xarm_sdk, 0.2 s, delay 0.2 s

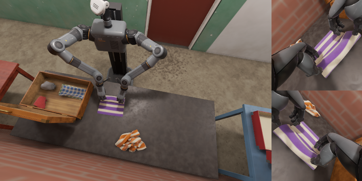R 521 -17 854, -6 0 -100, 98 16 -6, 36, tips 17 20 124, 26 73 125, 6 74 125, -15 73 121. L 531 140 854, -6 1 -100, -96 29 6, 36, tips 17 -20 123, 26 -73 124, 6 -73 125, -15 -73 121. Base. Camera 930 286 1999, -39 -1 -92, -9 100 3
right.set_servo_cartesian([520.7, -17.1, 853.8, -176.7, -0.7, 99.5])
right.set_gripper_position(322)
right.move_thumb(17.1, 20.4, 123.8)
right.move_index(25.9, 73.0, 124.8)
right.move_middle(5.6, 73.6, 124.8)
right.move_ring(-14.9, 72.9, 120.8)
left.set_servo_cartesian([530.7, 140.5, 854.1, 176.8, -0.5, -106.8])
left.set_gripper_position(321)
left.move_thumb(16.7, -20.3, 123.4)
left.move_index(25.9, -73.3, 124.3)
left.move_middle(5.6, -72.8, 124.6)
left.move_ring(-14.9, -73.2, 120.8)
base.move(0.0, 0.0, 0.0)

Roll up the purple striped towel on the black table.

right.set_servo_cartesian([508.2, -15.7, 851.8, -184.7, 0.7, 99.1])
right.set_gripper_position(324)
right.move_thumb(17.1, 19.9, 123.7)
right.move_index(25.9, 73.1, 124.8)
right.move_middle(5.6, 73.4, 124.7)
right.move_ring(-14.5, 72.9, 120.7)
left.set_servo_cartesian([518.9, 143.5, 851.3, 184.7, 1.2, -106.8])
left.move_thumb(16.6, -20.4, 123.4)
left.move_index(26.1, -73.2, 124.2)
left.move_middle(5.6, -73.6, 124.1)
left.move_ring(-14.5, -73.0, 120.7)
